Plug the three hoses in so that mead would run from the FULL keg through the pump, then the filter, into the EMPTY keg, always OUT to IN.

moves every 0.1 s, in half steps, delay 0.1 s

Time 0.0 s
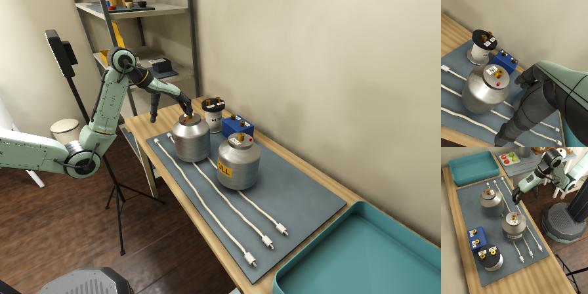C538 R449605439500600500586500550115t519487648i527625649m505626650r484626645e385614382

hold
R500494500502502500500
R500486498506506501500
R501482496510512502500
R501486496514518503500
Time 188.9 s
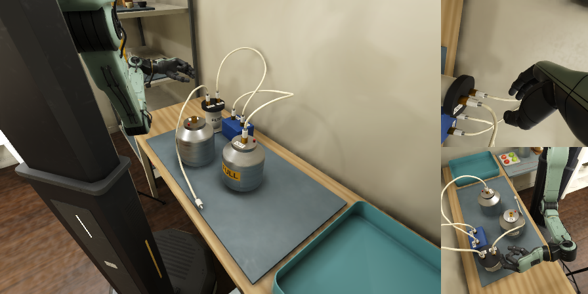C538 R457594527587538468541481589036t519529648i531583650m508584650r487549580e412614442

R485444493510504512500
R496474497
hold
hold
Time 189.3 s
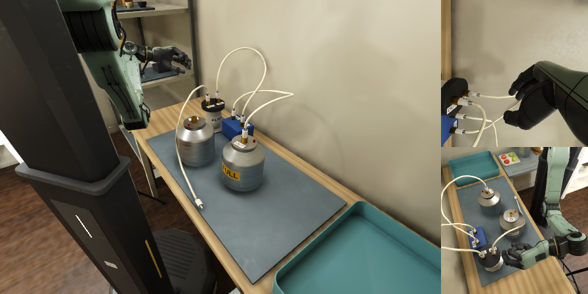C538 R455587526584544469543480588036t519529648i531583650m508584650r487549580e411612446

R500500500
B498500499
B492500496
B483500490
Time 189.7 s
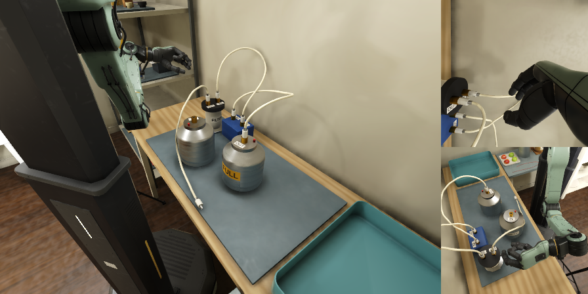C538 R456588525584544468544480588036t519529648i531583650m508584650r487549580e411612445

B474500484
B465501479
B458501474
R501498496 B452501472
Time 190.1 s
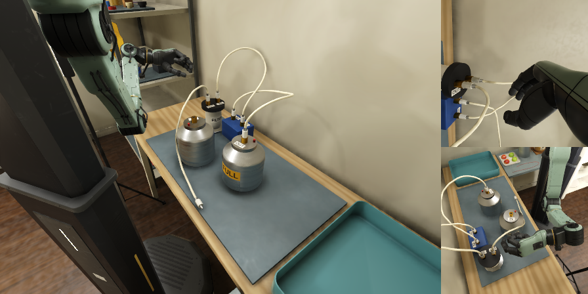C538 R460587508582544463549480585036t519529648i531583650m508584650r487549580e410612431

B447502469
B443502467
B441502467
B440502466
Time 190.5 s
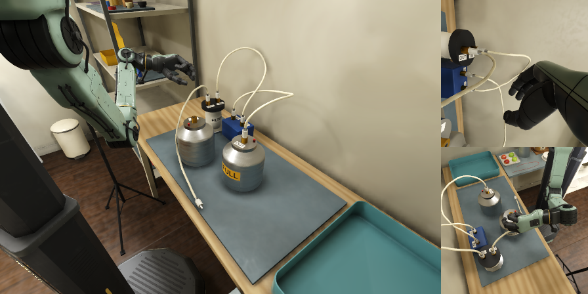C538 R464587484579544456556480580036t519529648i531583650m508584650r487549580e408612415

R500500500 B440502466
B441502467
B445502469
B449502471
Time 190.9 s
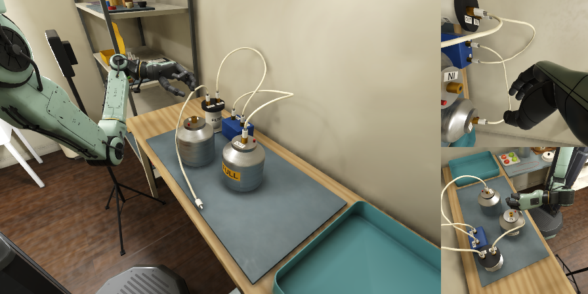C538 R465587450573544447565479573036t519529648i531583650m508584650r487549580e401612385

B455501476
B462501480
B470501483
R501502504 B478501487
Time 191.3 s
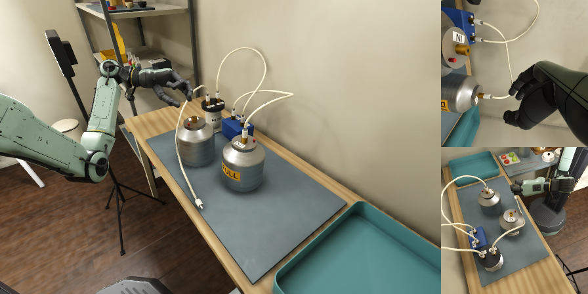C538 R464587430569544442570479568036t519529648i531583650m508584650r487549580e396612370

R501502504 B487500494
hold
hold
hold
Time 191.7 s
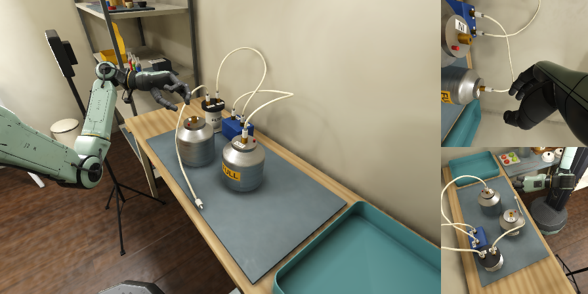C538 R463587427569544442571479568036t519529648i531583650m508584650r487549580e394612367

hold
hold
hold
hold
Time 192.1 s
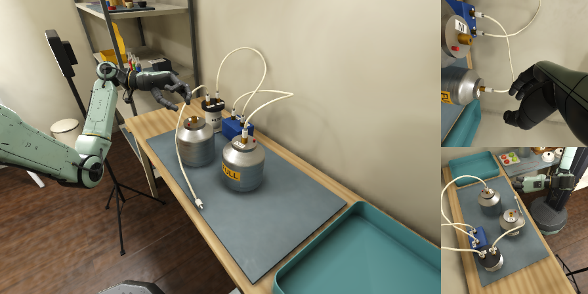C538 R464587427568544442571479568036t519529648i531583650m508584650r487549580e395612367

hold
R509528484502500502500
R517556465505500507500
R524570452514502513500
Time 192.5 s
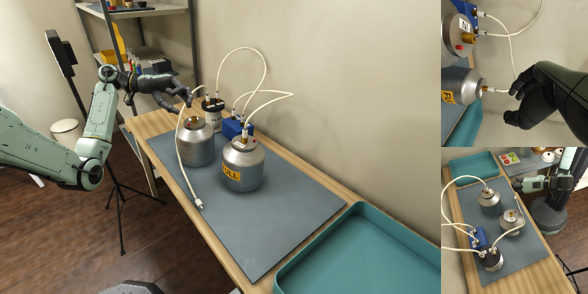C538 R466593424567546442571480567036t519529648i531583650m508584650r487549580e395614362

R525576448520504520500
R525578448522504525500
R524576450523504527500
R522574449525504527500
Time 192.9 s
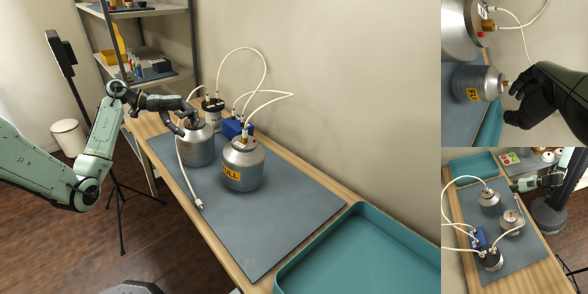C538 R470611413556566450576482562036t519529648i531583650m508584650r487549580e397619349

R520574449525504527500
R520572449523506527500
R518570451523506527500
R516570452525506527500
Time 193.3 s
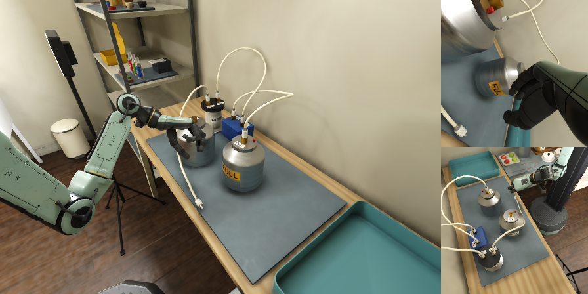C538 R474628402538584462582488556036t519529648i531583650m508584650r487549580e396622335

R516570452526506525500
R514570450524506525500
R512574449523506527500
R509578453524506525500
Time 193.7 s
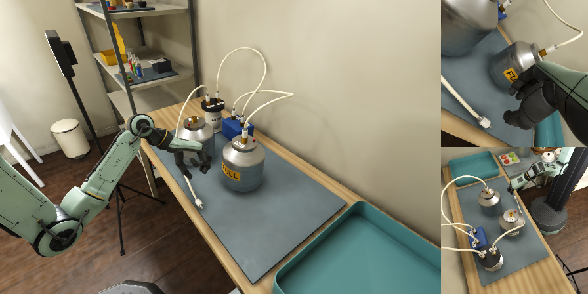C538 R476645392518596478586496551036t519529648i531583650m508584650r487549580e392624324

R507582456522506521500
R504574470516506513500
R501560484507504507500
R499534494
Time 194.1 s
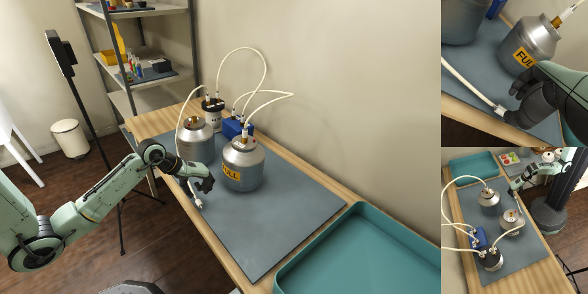C538 R476661385505599489588501547036t519529648i531583650m508584650r487549580e387624317

hold
hold
hold
R500518500502498500500
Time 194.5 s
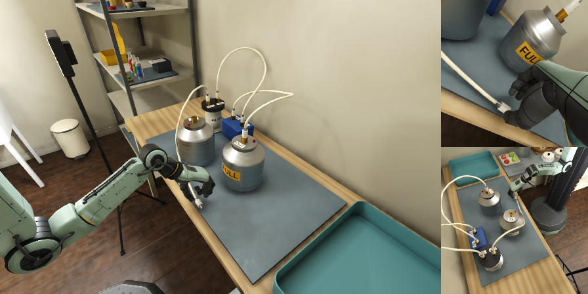C538 R476662385506599489588500547036t519529648i531583650m508584650r487549580e386624317

R498536500502496500500
R498542500
R500536500500498498500
R500520500
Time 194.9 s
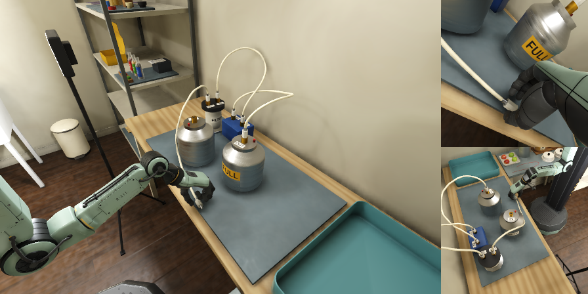C538 R476670385506599489587500549036t519529648i531583650m508584650r487549580e385624316

R500506500
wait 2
Rt500503500i500496500m500496500
Rt500504500i500494500m500495500
Rt500504500m500495500
